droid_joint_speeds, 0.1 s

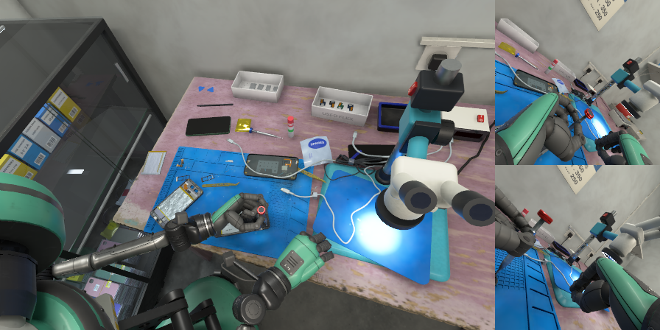R joints 24 21 -61 106 -42 -53 67, 494 46 50, 61 10 -79, 76 24 61, 0, tips 13 40 123, 21 48 125, 4 50 125, -12 51 122, -28 53 109. L joints -29 9 -6 122 126 1 -36, 428 145 82, 69 -71 -13, -72 -70 0, 0, tips 18 -38 106, 19 -54 107, 7 -45 63, -10 -43 56, -22 -41 51. Torso joints 246. Camera 362 -77 694, 13 52 -84, 88 -45 -15

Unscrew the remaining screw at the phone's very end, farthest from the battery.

[0.00, 0.00, 0.00, 0.01, 0.00, 0.00, 0.00, 1.00, 0.000, 0.000, 0.000, 0.000, 0.000, 0.000, 0.000, 0.000, 0.000, 0.000, 0.000, 0.000, 0.000, 0.000, 0.000, -0.09, -0.50, 0.07, 0.01, -0.23, -0.06, -0.17, 1.00, 0.000, 0.000, 0.000, 0.000, 0.000, 0.000, 0.000, 0.000, 0.000, 0.000, 0.000, 0.000, 0.000, 0.000, 0.000, 0.000]
